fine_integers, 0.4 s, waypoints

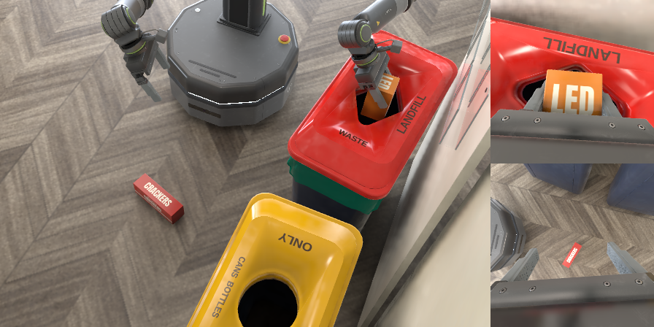R 619 72 693, -8 40 -91, 95 30 5, 110. L 394 635 678, 1 59 -80, 100 -2 0, 64. Camera 1461 661 1867, -50 -20 -84, -40 91 2
61850,7197,69271,-16446,-22701,-4086,11000,39376,63487,67829,-18792,-18377,-6192,6406

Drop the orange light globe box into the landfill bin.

61838,7187,69286,-16443,-22702,-4108,11000,39314,63452,67814,-18777,-18348,-6184,9106
